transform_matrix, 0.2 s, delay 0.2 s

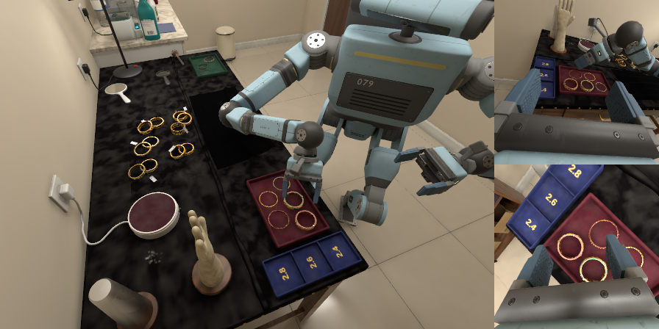R 625 -154 132, 56 14 -82, 15 -99 -7, 77. L 516 96 234, 57 -82 -7, -81 -58 10, 94. Camera 1059 -124 709, -61 -28 -74, -41 91 0
right matrix: 0.815 0.151 0.559 0.625 0.083 -0.986 0.145 -0.154 0.573 -0.072 -0.816 0.132; gripper: 0.077
left matrix: 0.126 -0.810 0.573 0.516 0.003 -0.577 -0.817 0.096 0.992 0.105 -0.070 0.234; gripper: 0.094

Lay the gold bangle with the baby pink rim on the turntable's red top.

right matrix: 0.860 0.081 0.503 0.608 0.068 -0.997 0.043 -0.118 0.505 -0.003 -0.863 0.092
left matrix: 0.126 -0.810 0.572 0.516 0.003 -0.577 -0.817 0.096 0.992 0.105 -0.070 0.234
